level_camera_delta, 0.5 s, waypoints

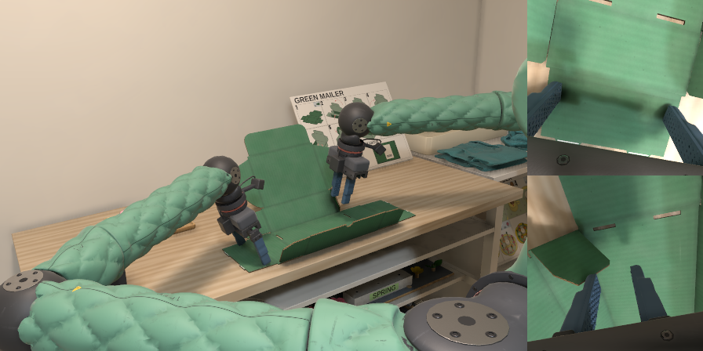R 175 489 1228, -18 98 10, 50 17 -85, 34. L -57 549 1065, 27 95 16, 51 0 -86, 110. Base. Camera 566, -2 33 95, 100 5 0

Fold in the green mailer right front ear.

R586485453508501498466 L502514499500501500500 B500500500
